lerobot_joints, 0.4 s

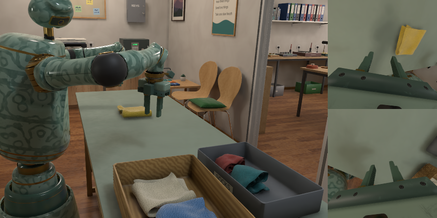R joints 120 61 -100 116 137 -108 48, 453 -272 157, -1 6 -100, 65 -76 -5, 40. L joints 75 78 -55 90 147 -116 51, 466 438 130, 0 -40 -92, -1 -91 40, 50. Torso joints 247. Base. Camera 148 -1268 469, 32 91 -28, 95 -32 2
{"right_j1.pos": 119.9, "right_j2.pos": 61.1, "right_j3.pos": -100.4, "right_j4.pos": 116.0, "right_j5.pos": 136.9, "right_j6.pos": -107.6, "right_j7.pos": 48.0, "right_grip.pos": 36, "left_j1.pos": 75.0, "left_j2.pos": 78.0, "left_j3.pos": -54.9, "left_j4.pos": 89.9, "left_j5.pos": 146.5, "left_j6.pos": -115.6, "left_j7.pos": 50.5, "left_grip.pos": 46, "t1.pos": 246.9, "forward.pos": 0.0, "left.pos": 0.0, "turn_left.pos": 0.0}

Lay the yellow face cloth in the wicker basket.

{"right_j1.pos": 118.8, "right_j2.pos": 45.5, "right_j3.pos": -101.2, "right_j4.pos": 113.4, "right_j5.pos": 133.8, "right_j6.pos": -97.3, "right_j7.pos": 67.4, "right_grip.pos": 36, "left_j1.pos": 74.8, "left_j2.pos": 77.9, "left_j3.pos": -55.0, "left_j4.pos": 89.8, "left_j5.pos": 146.4, "left_j6.pos": -115.3, "left_j7.pos": 50.2, "left_grip.pos": 46, "t1.pos": 248.1, "forward.pos": 0.0, "left.pos": 0.0, "turn_left.pos": 0.0}
